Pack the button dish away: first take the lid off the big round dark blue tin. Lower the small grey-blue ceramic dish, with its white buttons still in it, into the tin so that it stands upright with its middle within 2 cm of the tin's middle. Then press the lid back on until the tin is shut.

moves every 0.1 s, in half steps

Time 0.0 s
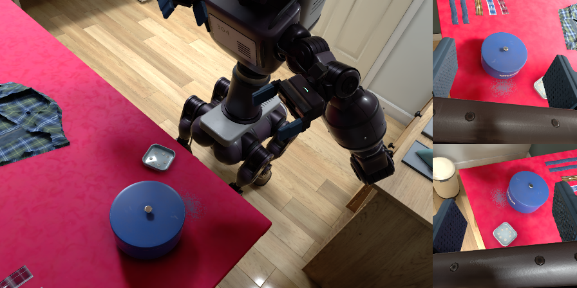C551 R498618446533536413419463454094e409629524 L544627376415532457454498589094e637680392

hold
L490510498500498498500
L477528493503496496500
L460548488505494493500
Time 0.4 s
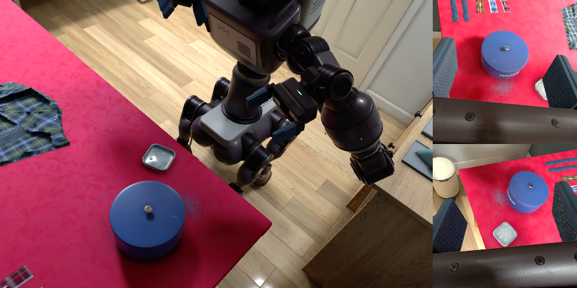C551 R498618446533536413419463454094e409629524 L540631375417534456453498588094e637680392

L442566483508492489500
L434576481509490487500
L432580481509490487500
L432580481509490487500
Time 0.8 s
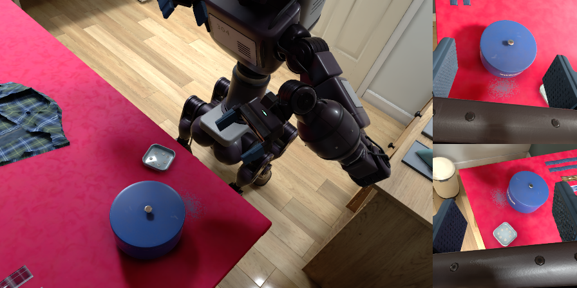C551 R498618446533536413419463454094e409629524 L526648371424545453446497584094e632678389

L432580481509490487494
L432580481509490487500
L432578483509490487483
L432578483509490487500
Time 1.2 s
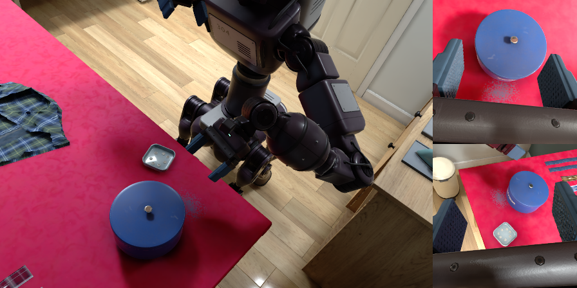C551 R498618446533536413419463454094e409629524 L511665366432555451440497580077e620681384

L432580483509490487485
L432580483509490485500
L432578483509488485489
L432578483509488487500
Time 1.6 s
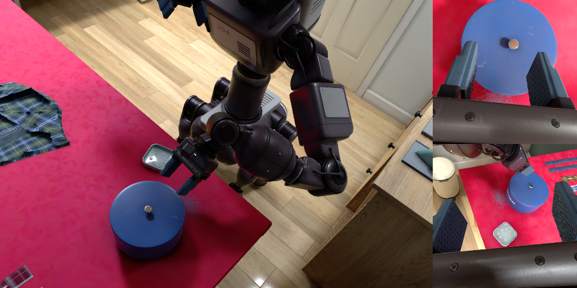C551 R498618446533536413419463454094e409629524 L496682362443565450433498574055e603688383

L432578483509490487495
L442568484506492489500
L456552487504494493500
L473532493503496494500
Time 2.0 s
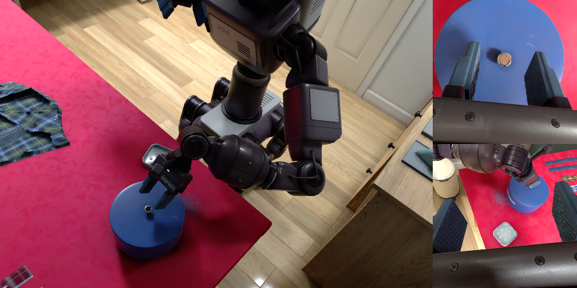C551 R498618446533536413419463454094e409629524 L485696359451571450429500570050e590693384

hold
hold
hold
L498504500500500500493
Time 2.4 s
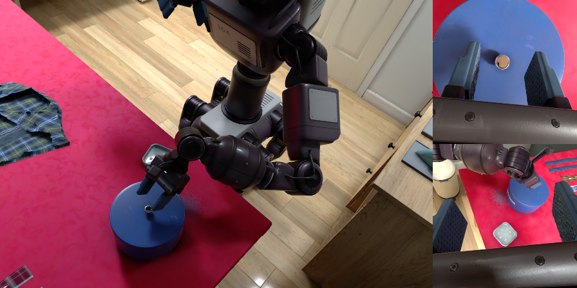C551 R498618446533536413419463454094e409629524 L484696359451571450429501570050e588693385

L493516495
L487530491500500502487
L488536489
L491534492500500500497
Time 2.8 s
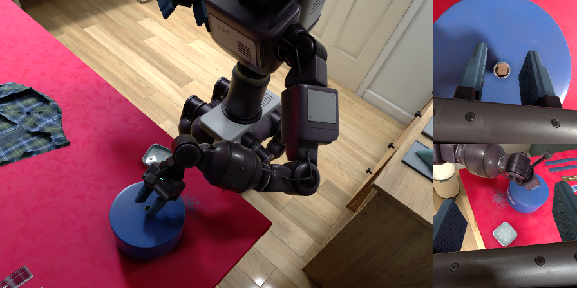C551 R498618446533536413419464454094e409629524 L482703357451571450428500570034e587696386

L494528497
L496522497
L498512498
hold
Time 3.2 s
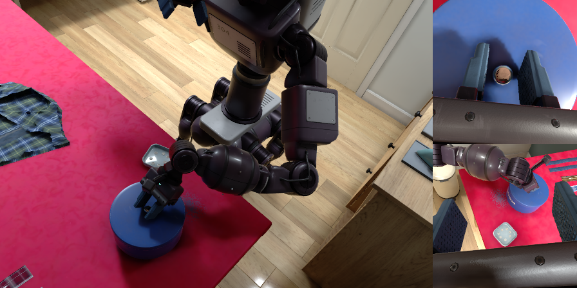C551 R498618446533536413419463454094e409629524 L481707357451571450428500570034e587697387

hold
L500498500500500500466
L500500500
hold
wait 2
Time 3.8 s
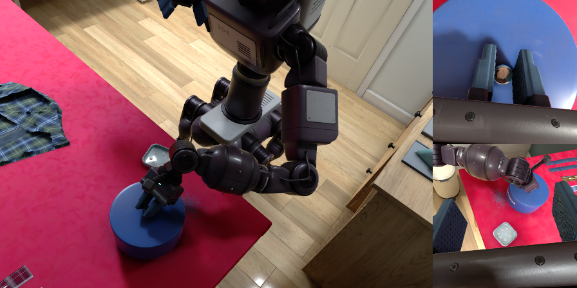C551 R498618446533536413419463454094e409629524 L481707357451571450428500570021e587697387

hold
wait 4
L500490500
L500478500
L500460500
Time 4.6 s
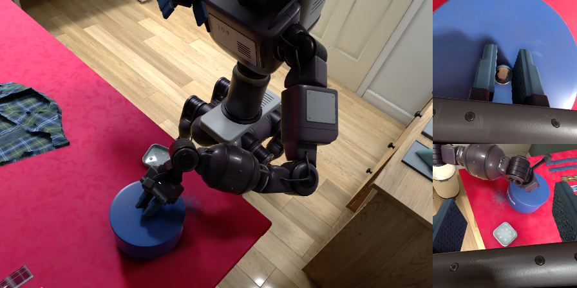C551 R498618446533536413419463454094e409629524 L481704357451571450429500570020e586696386

L500452500
L500466500
hold
hold
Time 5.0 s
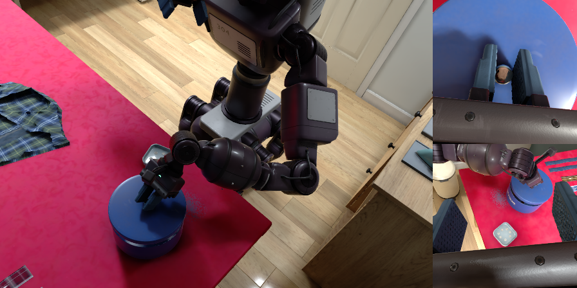C551 R498618446533536413419463454094e409629524 L481698357451571450428500570020e585694385

hold
L519492506
L543482510
L568474515502502500500
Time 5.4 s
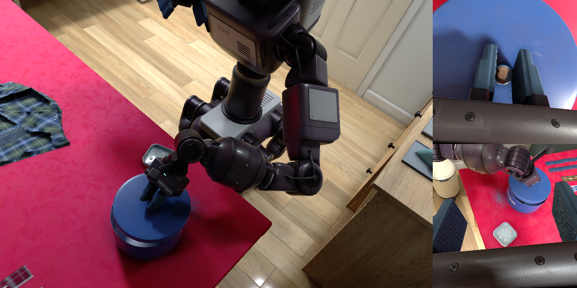C551 R498618446533536413419464454094e409629524 L486696358451571449429500570020e589693384

L584472519
L592476520500502500500
L594484520500504500500
L597492523
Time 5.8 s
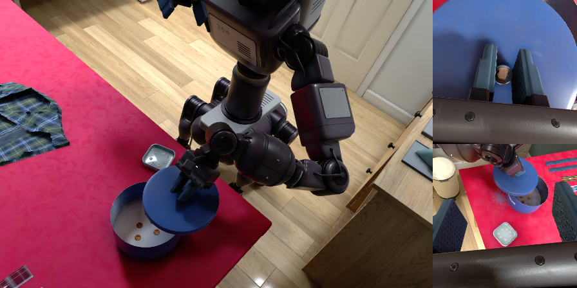C551 R498618446533536413419464454094e409629524 L505691362450571451430500572020e609690385

L597496523
L596500521500502500500
L594506520500504500500
L582520518
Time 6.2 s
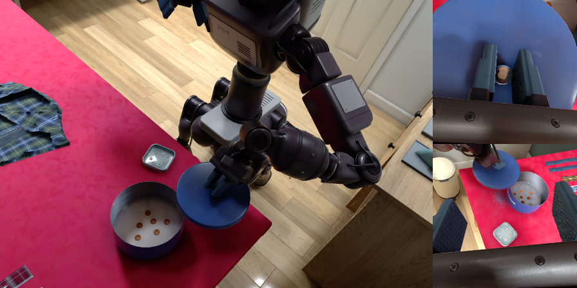C551 R498618446533536413419464454094e409629524 L526691367448571452432500573020e632684392

L564536515502502498500
L541560510502502498500
L524578505500504500500
L510590502
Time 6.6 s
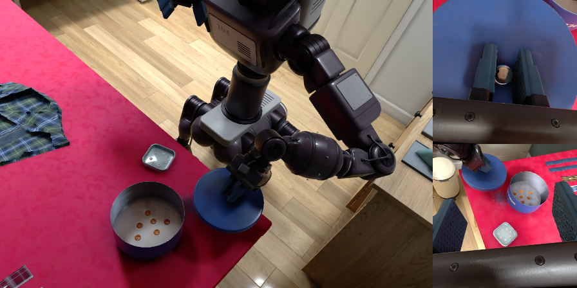C551 R498618446533536413419464454094e409629524 L536703369448571453433500575020e644687401

L504594503500502500500
L500586502500502500500
L500572502500502500500
L500548502
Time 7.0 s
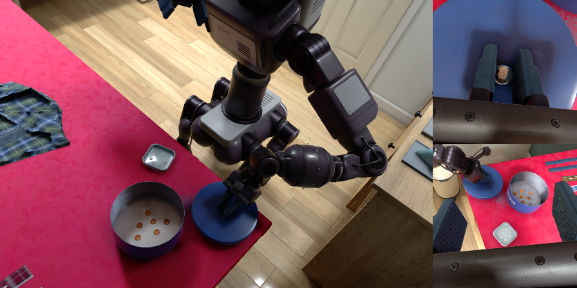C551 R498618446533536413419463454094e409629524 L536721369447571454434500575020e645697408

L502526502
L502510500
hold
hold
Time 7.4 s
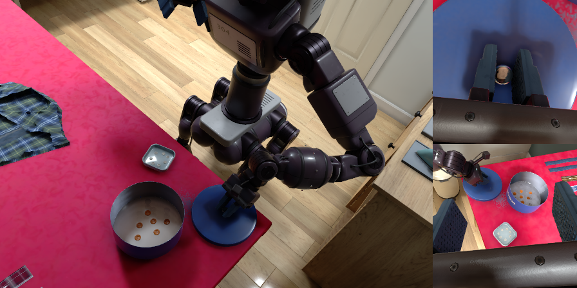C551 R498618446533536413419463454094e409629524 L536724370447571454435500576020e645698409

hold
L500500500500500500500
hold
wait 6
L500500500500500500520
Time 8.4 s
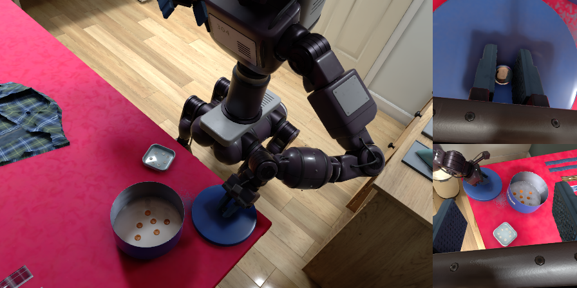C551 R498618446533536413419463454094e409629524 L536724370447571454435500576020e645698409

hold
hold
hold
hold
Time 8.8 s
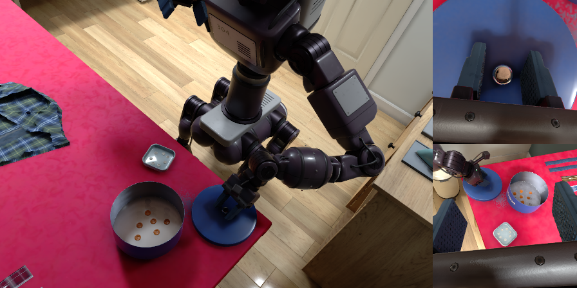C551 R498618446533536413419463454094e409629524 L536724370447571454435500576040e645698409

L500486500
L498468502500500498509
L485458513501508496500
L468464530503520496509
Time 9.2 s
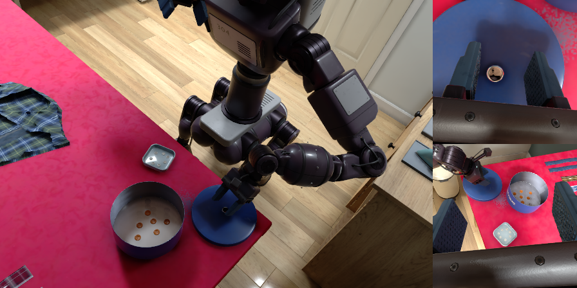C551 R498618446533536413419463454094e409629524 L534717372446572456438501578056e644696406

L457476541503528494500
L450484547502532492505
L447492551502534492500
L447498553502536492506
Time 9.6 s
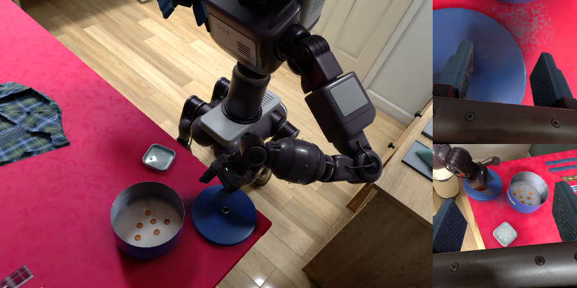C551 R498618446533536413419463454094e409629524 L523714382441575471459503591069e637693399

L447504553502536492500e451496468
L447506553502534492506
L447508553502534492500
L447508553502534492505
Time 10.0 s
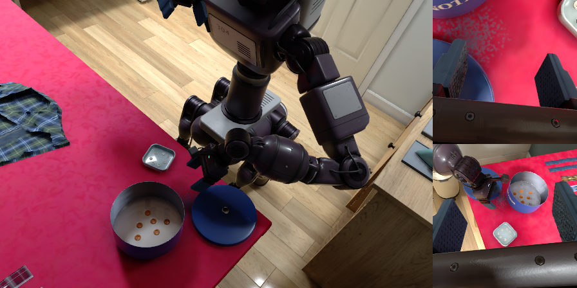C551 R498618446533536413419463454094e409629524 L511716394440579488484504599080e625694393

L447508553502534492500
L447508553502534490506
L449508553504534491500
L449506553504534493506
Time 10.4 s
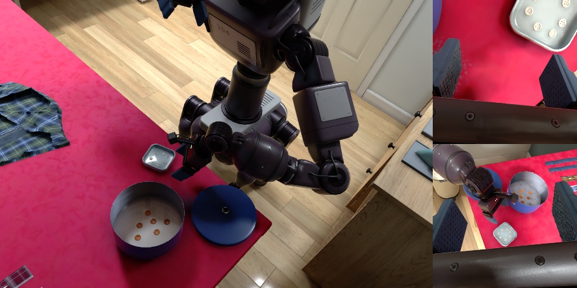C551 R498618446533536413419463454094e409629524 L500718406445583504510502599092e611696389

L449508553502534492500
L449508553502534492500
L457506544501528494500
L470504531501520496500
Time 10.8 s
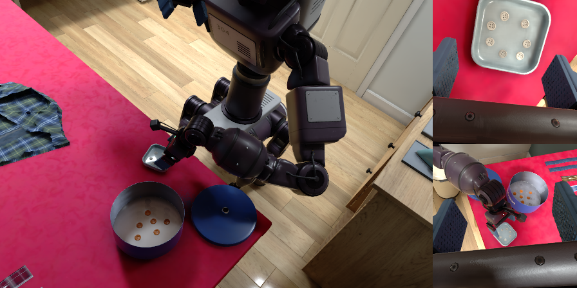C551 R498618446533536413419464454094e409629524 L490719416451586516533501594092e595698388

L482502519501512496500
hold
hold
hold
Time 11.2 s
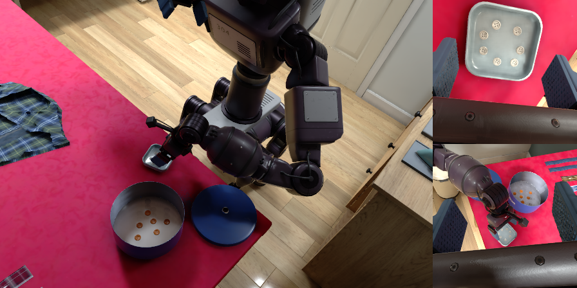C551 R498618446533536413419463454094e409629524 L488719418453586518536500593092e591699388

L500502500
L494514501
L489524502
L487526504
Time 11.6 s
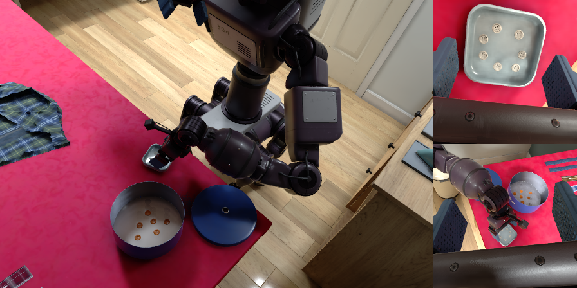C551 R498618446533536413419464454094e409629524 L486723418453586518536500593092e591700388

L485522505
L485520505
L485520505
L485516505
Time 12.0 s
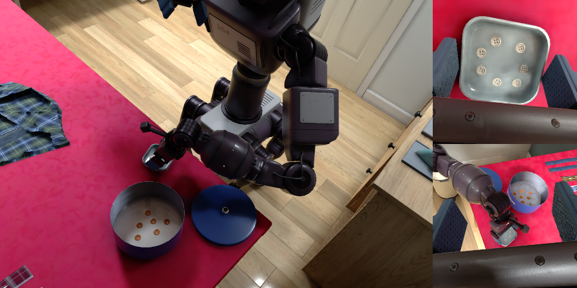C551 R498618446533536413419463454094e409629524 L483727419453586518536500593092e588702390

L487512504
L493506503
hold
hold
L500500500500502500485
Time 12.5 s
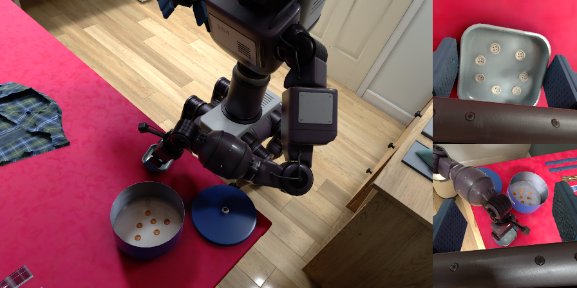C551 R498618446533536413419463454094e409629524 L482728420453586518536500593092e586703391

hold
hold
hold
hold
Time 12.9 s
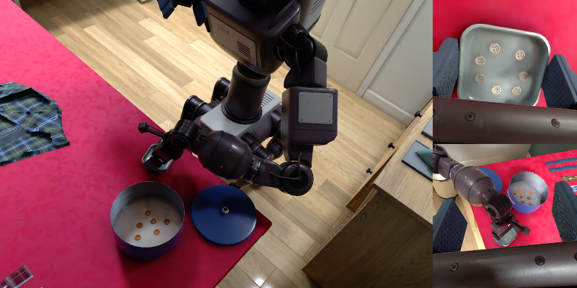C551 R498618446533536413419463454094e409629524 L482728420453586519537500593089e586703391

hold
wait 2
L500484498
L500462492500498500500
L497440473500492502500
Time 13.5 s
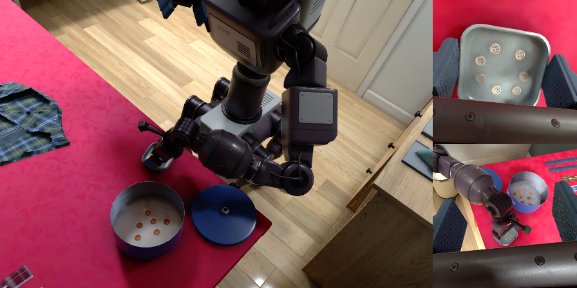C551 R498618446533536413419463454094e409629524 L482725419453586519536500593089e586702390

L497428451500486500500
L498422438500482500500
L499422435500482500500
L498432428500482500500
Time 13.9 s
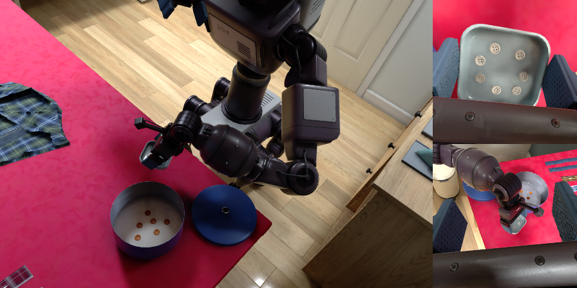C551 R498618446533536413419463454094e409629524 L481708407451586513525500597089e585693384

L497444422500482500500
L498464416500482500500
L497480410500482500500
L497496404500482500500
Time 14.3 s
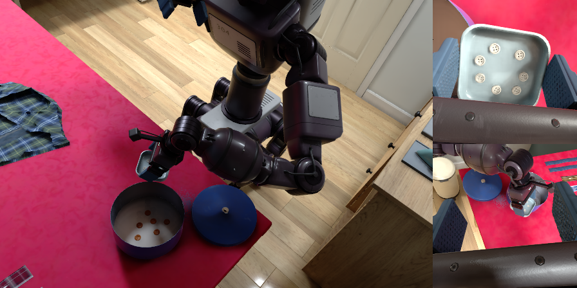C551 R498618446533536413419463454094e409629524 L481700388450586506512499599089e586686381

L498506398498482500500
L500510396498482500500
L499508400498482502500
L499506422498486502500
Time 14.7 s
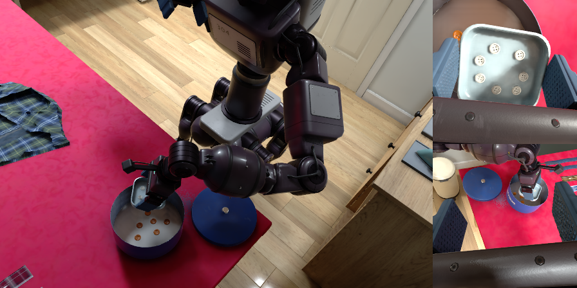C551 R498618446533536413419463454094e409629524 L480701366449586499498500600089e586684380

L498504447500490500500
L499502473
hold
L500500500
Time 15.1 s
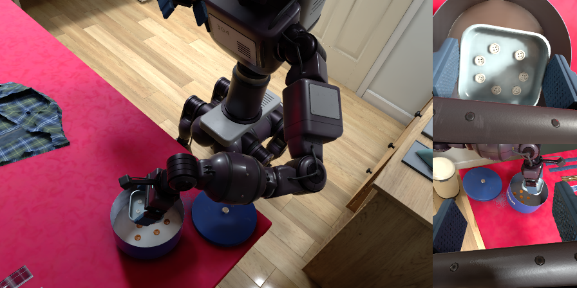C551 R498618446533536413419463454094e409629524 L480702359449586497494500600089e585683379

hold
L500504500
L500516500
L500532500
L500552500
